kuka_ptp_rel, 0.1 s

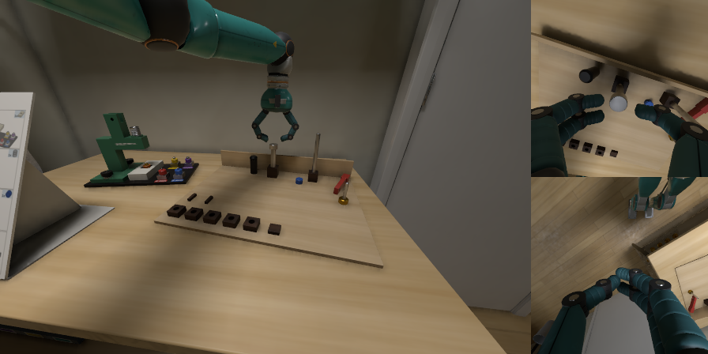R joints 98 91 -54 126 118 -102 -28, 332 -272 336, 0 1 -100, 0 100 1, 0, tips 0 -7 145, 12 3 146, -12 3 146. L joints 86 46 -59 36 -101 91 -45, 632 360 126, -3 3 -100, 61 -79 -4, 37, tips 0 28 129, 12 -27 131, -12 -26 131. Torso joints 468. Base. Head 37 26. Camera 181 55 268, 72 54 -44, 60 -80 0

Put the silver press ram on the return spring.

L: PTP_REL {A1 -0.35, A2 0.06, A3 0.00, A4 0.19, A5 0.00, A6 -0.29, A7 0.03}
L: GRIP(37.2)
